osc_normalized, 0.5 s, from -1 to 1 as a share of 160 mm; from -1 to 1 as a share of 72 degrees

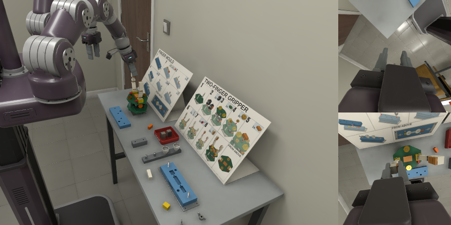R 435 248 214, 31 -1 -95, 0 -100 1, 21. L 263 404 272, 1 0 -100, -80 -60 -1, 38. Base. Camera 73 -864 715, 40 74 -54, 90 -44 6

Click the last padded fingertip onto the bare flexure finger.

[0.000, 0.001, -0.050, 0.000, 0.000, 0.000, 1.00, 0.000, 0.000, 0.000, 0.000, 0.000, 0.000, 0.19, 0.000, 0.000, 0.000]
